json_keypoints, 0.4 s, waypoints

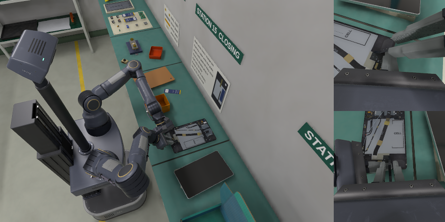R 440 -141 872, 67 7 -74, 10 -99 0, 18. L 451 -131 827, 21 -73 -65, -96 -28 0, 0. Base. Camera 248 -677 1897, 19 58 -80, 95 -32 -1
{"right": {"points": [359.6, -148.9, 959.8, 438.5, -121.7, 871.5, 442.4, -159.5, 871.5]}, "left": {"points": [425.8, -42.8, 904.2, 441.2, -133.6, 826.7, 460.4, -128.1, 826.7]}, "base": [0.0, 0.0, 0.000]}

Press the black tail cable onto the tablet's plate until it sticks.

{"right": {"points": [359.7, -155.1, 967.5, 438.7, -128.0, 879.2, 442.6, -165.9, 879.3]}, "left": {"points": [426.0, -42.8, 904.2, 441.3, -133.7, 826.7, 460.7, -128.1, 826.6]}, "base": [-0.1, 0.1, 0.000]}
